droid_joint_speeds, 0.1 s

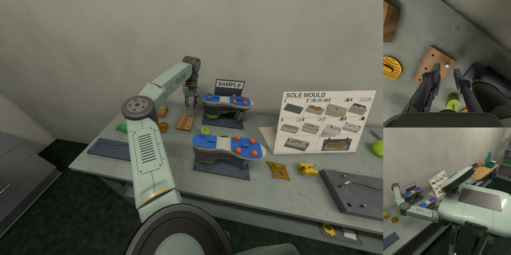R joints -17 99 88 60 83 96 128, 858 -146 888, -1 0 -100, 14 -99 0, 30. Torso joints 618. Base. Head -12 45. Camera 236 -17 1350, 69 -15 -71, -21 -98 0

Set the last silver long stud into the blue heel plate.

[-0.02, -0.08, 0.04, 0.03, 0.02, -0.08, -0.08, 0.75, 0.001, 0.000, 0.000, 0.00, 0.00, 0.00]
